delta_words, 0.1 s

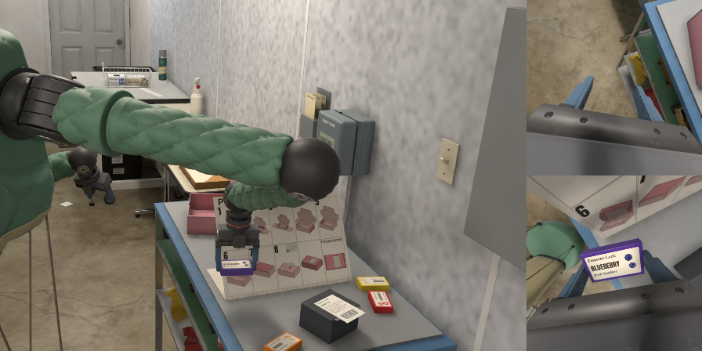R -28 762 1427, 0 100 1, 99 0 15, 89. L -520 751 1856, 10 82 57, 98 2 -20, 70. Base. Camera 893, 2 33 95, 100 -6 0

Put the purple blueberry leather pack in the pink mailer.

R left 15 up 44 away 24 tipaway 0 close 10 L right 1 down 1 away 1 B500500500
